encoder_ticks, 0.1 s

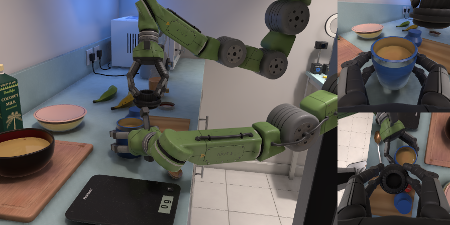R joints -4 16 77 28 85 -144 85, 596 -48 168, 8 44 -89, 98 -19 -1, 40, tips 19 -28 147, 18 28 146, -18 36 148, -18 -36 148. L joints 4 14 39 38 102 -95 33, 650 1 51, 26 -93 -27, -96 -26 0, 76, tips 19 46 147, 18 -46 146, -18 -47 147, -18 48 147. Torso joints 709. Base. Camera 745 843 437, -22 -91 -34, -97 22 4
1997,2232,2918,2371,3016,406,3018,40,19,-28,147,18,28,146,-18,36,148,-18,-36,148,2095,2210,2493,2481,3212,965,2420,76,19,46,147,18,-46,146,-18,-47,147,-18,48,147,709,0,0,2048

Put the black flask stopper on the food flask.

1960,2366,2790,2345,2958,471,2978,40,19,-28,146,18,28,146,-18,4,138,-18,-4,138,2095,2208,2494,2482,3213,964,2420,61,19,15,141,18,2,132,-18,1,134,-18,-1,134,709,0,0,2048
